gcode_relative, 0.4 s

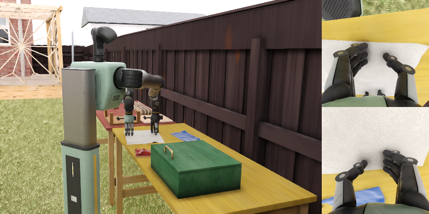R 638 -23 18, 2 1 -100, 75 67 2, 37, tips 0 -28 145, 23 26 147, 0 26 146, -23 26 147. L 495 128 18, -2 0 -100, 75 67 -1, 35, tips 0 27 145, 23 -26 147, 0 -26 147, -23 -26 147. Base. Camera -1277 -1286 634, 83 53 -18, 54 -84 1

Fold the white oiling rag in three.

T1 G91 G1 X-1.7 Y-1.6 Z0.3 A0.0 B0.0 C0.0 S27.6
T1 M100 (thumb) 0.0 3.4 -0.5
T1 M100 (index) 0.0 -5.8 -0.3
T1 M100 (middle) 0.0 -5.2 0.0
T1 M100 (ring) 0.0 -5.2 0.0
T2 G91 G1 X-1.4 Y-1.6 Z0.7 A0.0 B0.0 C0.0 S26.6
T2 M100 (thumb) 0.0 -3.9 -0.5
T2 M100 (index) 0.0 4.9 0.6
T2 M100 (middle) 0.0 5.1 0.1
T2 M100 (ring) 0.0 5.0 -0.1
